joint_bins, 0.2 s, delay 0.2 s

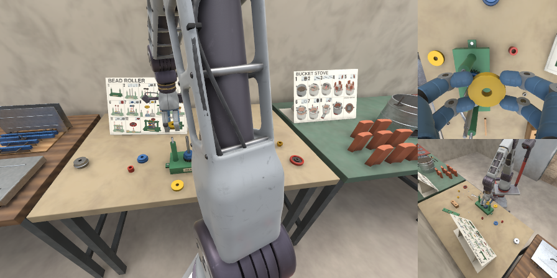R joints 32 17 111 0 53 15, 714 -258 173, 0 0 -100, 68 -73 1, 31, tips 19 -25 130, 18 23 130, -18 23 130, -18 -25 130. Torso joints 344. Head -56 37. Camera 283 118 530, 45 -66 -60, -82 -57 0

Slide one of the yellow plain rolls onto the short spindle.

135 120 136 128 129 121 34 128 128 128 128 128 128 128 128 128 128 128 128 128 128 128
